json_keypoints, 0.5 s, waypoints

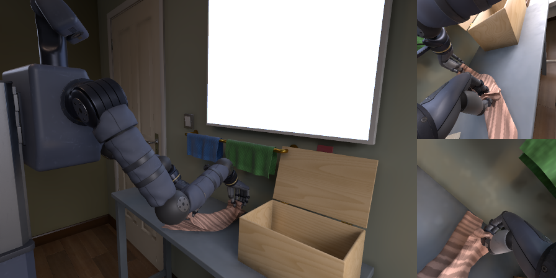R 610 -290 68, 4 0 -100, 100 -2 4, 0, tips 16 42 122, 21 57 125, 4 55 125, -13 51 122, -28 53 109. L 421 -198 68, 2 -2 -100, -63 78 -3, 1, tips 16 -42 123, 21 -59 125, 4 -57 124, -13 -53 122, -28 -55 109. Camera -224 -815 506, 77 62 -15, 63 -77 1
{"right": {"points": [605.6, -289.9, 187.5, 600.1, -289.4, 67.2, 620.1, -289.7, 68.0], "thumb": [15.8, 42.3, 122.5], "index": [20.5, 57.5, 125.0], "middle": [4.3, 54.7, 124.7], "ring": [-12.8, 50.9, 122.0], "little": [-27.7, 52.8, 109.3]}, "left": {"points": [418.1, -195.2, 187.8, 414.1, -189.3, 67.5, 427.4, -205.7, 68.1], "thumb": [15.6, -41.9, 122.7], "index": [20.6, -58.9, 125.2], "middle": [3.8, -57.2, 124.4], "ring": [-12.7, -53.2, 121.7], "little": [-28.0, -54.8, 109.3]}}

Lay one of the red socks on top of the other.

{"right": {"points": [607.3, -265.1, 169.9, 601.7, -264.6, 49.6, 621.7, -264.7, 50.3], "thumb": [17.8, 57.1, 116.4], "index": [20.0, 46.3, 120.9], "middle": [4.8, 50.7, 122.5], "ring": [-12.7, 50.8, 122.0], "little": [-27.6, 52.7, 109.3]}, "left": {"points": [424.1, -173.4, 168.5, 420.7, -169.5, 48.1, 433.7, -184.8, 49.0], "thumb": [17.5, -57.1, 116.4], "index": [20.1, -47.1, 121.0], "middle": [4.1, -52.9, 122.5], "ring": [-12.7, -53.6, 121.7], "little": [-27.9, -54.8, 109.3]}}
